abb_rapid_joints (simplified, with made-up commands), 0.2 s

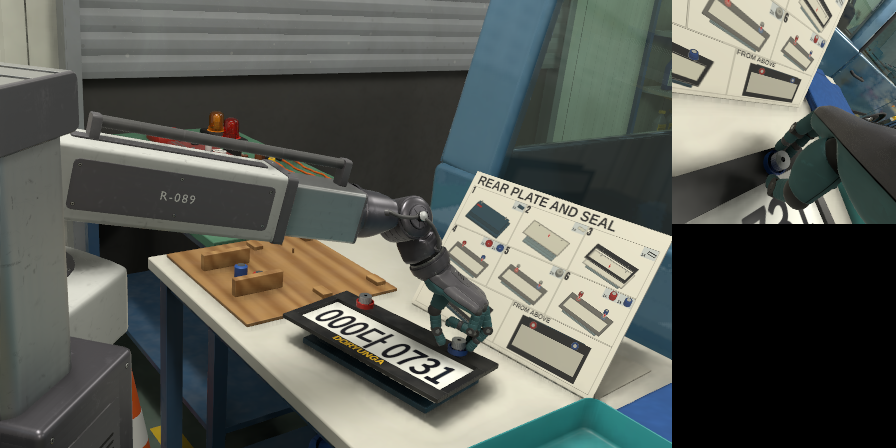R joints 49 78 100 -25 -49 44, 449 -533 877, -1 2 -100, 14 -99 -2, 32, tips 15 24 122, 23 71 123, 6 71 123, -9 30 76, -18 32 67. Torso joints 703. Base. Camera -648 -539 1444, 92 19 -34, 22 -97 8
MoveAbsJ [49.1,77.7,100.4,-25.2,-49.4,44.5], v10, fine, tool0;
g_MoveTo 31.6;
Set_thumb [14.9,24.4,122.2];
Set_index [23.4,70.9,123.1];
Set_middle [5.8,71.0,122.9];
Set_ring [-8.5,30.2,75.8];
Set_little [-18.3,32.0,66.8];
Set_torso [703.0];
Set_base [0.0,0.0,0.0];

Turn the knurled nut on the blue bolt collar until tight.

MoveAbsJ [54.2,77.4,89.7,-2.1,-40.8,4.0], v500, fine, tool0;
g_MoveTo 31.7;
Set_thumb [15.2,24.6,122.3];
Set_index [23.4,70.8,123.2];
Set_middle [6.5,71.4,123.0];
Set_ring [-8.5,30.9,77.7];
Set_little [-18.3,32.0,70.8];
